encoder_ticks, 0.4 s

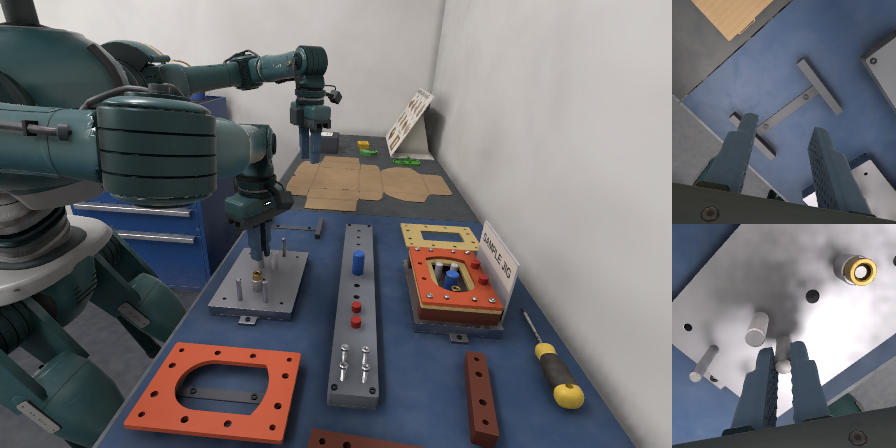R joints 91 11 -102 106 -92 79 -55, 349 26 855, 0 0 -100, -50 -87 0, 12. L joints 100 65 -89 114 -82 97 -93, 407 287 978, 0 0 -100, 61 -79 0, 40. Torso joints 345. Base. Camera 522 -551 1202, -5 90 -43, 100 7 4
3085,2171,891,3256,1000,2945,1427,12,3182,2782,1033,3339,1111,3151,991,40,345,0,0,2048

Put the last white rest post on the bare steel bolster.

3082,2173,892,3255,1001,2942,1423,27,3182,2782,1033,3339,1111,3151,991,40,345,0,0,2048
